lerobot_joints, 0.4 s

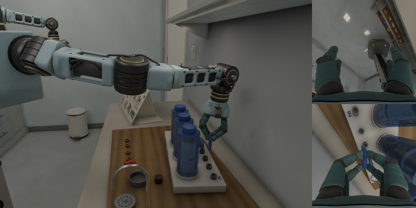R joints 54 73 -48 45 82 -92 -141, 401 -656 137, -3 10 -99, -32 94 10, 4, tips 19 -8 130, 19 12 131, -19 12 130, -19 -9 131. L joints -23 130 27 103 -55 81 -62, 448 318 325, 0 0 -100, 0 -100 0, 112, tips 19 66 131, 19 -66 131, -19 -66 131, -19 66 131. Torso joints 751. Base. Camera -249 -842 470, 79 52 -32, 55 -84 0
{"right_j1.pos": 54.1, "right_j2.pos": 73.3, "right_j3.pos": -48.5, "right_j4.pos": 44.6, "right_j5.pos": 82.4, "right_j6.pos": -91.9, "right_j7.pos": -140.9, "right_grip.pos": 3, "right_thumb_x.pos": 18.9, "right_thumb_y.pos": -7.8, "right_thumb_z.pos": 129.8, "right_index_x.pos": 18.6, "right_index_y.pos": 12.2, "right_index_z.pos": 130.6, "right_middle_x.pos": -18.6, "right_middle_y.pos": 11.7, "right_middle_z.pos": 130.2, "right_ring_x.pos": -18.6, "right_ring_y.pos": -9.3, "right_ring_z.pos": 130.5, "left_j1.pos": -23.0, "left_j2.pos": 129.7, "left_j3.pos": 26.8, "left_j4.pos": 103.1, "left_j5.pos": -54.9, "left_j6.pos": 80.6, "left_j7.pos": -62.5, "left_grip.pos": 100, "left_thumb_x.pos": 18.6, "left_thumb_y.pos": 66.1, "left_thumb_z.pos": 131.0, "left_index_x.pos": 18.6, "left_index_y.pos": -66.1, "left_index_z.pos": 131.0, "left_middle_x.pos": -18.6, "left_middle_y.pos": -66.1, "left_middle_z.pos": 131.0, "left_ring_x.pos": -18.6, "left_ring_y.pos": 66.1, "left_ring_z.pos": 131.0, "t1.pos": 750.8, "forward.pos": 0.0, "left.pos": 0.0, "turn_left.pos": 0.0}

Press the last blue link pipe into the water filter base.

{"right_j1.pos": 41.9, "right_j2.pos": 80.5, "right_j3.pos": -49.3, "right_j4.pos": 53.2, "right_j5.pos": 90.8, "right_j6.pos": -84.8, "right_j7.pos": -154.7, "right_grip.pos": 0, "right_thumb_x.pos": 18.8, "right_thumb_y.pos": 18.3, "right_thumb_z.pos": 112.8, "right_index_x.pos": 18.6, "right_index_y.pos": -29.5, "right_index_z.pos": 97.4, "right_middle_x.pos": -18.6, "right_middle_y.pos": -28.6, "right_middle_z.pos": 97.9, "right_ring_x.pos": -18.6, "right_ring_y.pos": 31.3, "right_ring_z.pos": 97.3, "left_j1.pos": -23.2, "left_j2.pos": 129.9, "left_j3.pos": 26.9, "left_j4.pos": 102.9, "left_j5.pos": -54.9, "left_j6.pos": 80.5, "left_j7.pos": -62.6, "left_grip.pos": 100, "left_thumb_x.pos": 18.6, "left_thumb_y.pos": 66.1, "left_thumb_z.pos": 131.0, "left_index_x.pos": 18.6, "left_index_y.pos": -66.1, "left_index_z.pos": 131.0, "left_middle_x.pos": -18.6, "left_middle_y.pos": -66.1, "left_middle_z.pos": 131.0, "left_ring_x.pos": -18.6, "left_ring_y.pos": 66.1, "left_ring_z.pos": 131.0, "t1.pos": 750.9, "forward.pos": 0.0, "left.pos": -0.1, "turn_left.pos": 0.0}
